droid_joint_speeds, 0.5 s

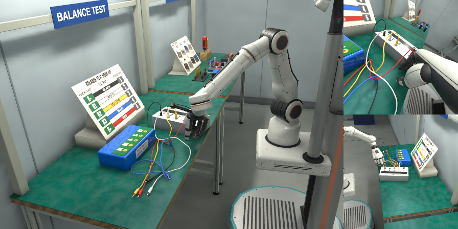R joints -39 13 112 -65 88 122, 522 171 52, 24 0 -97, 8 -100 2, 41, tips 21 59 177, 29 115 183, 8 126 185, -17 74 173, -39 81 155. Torso joints 378. Base. Camera 229 1411 756, 26 -87 -42, -96 -26 -5

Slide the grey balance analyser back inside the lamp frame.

[0.06, -0.30, 0.36, -0.03, -0.23, -0.04, 0.69, 0.000, 0.000, 0.000, 0.000, 0.000, 0.000, 0.003, -0.035, 0.007, 0.000, 0.000, 0.000, 0.000, 0.000, 0.000, 0.000, 0.000, 0.000, -0.002]
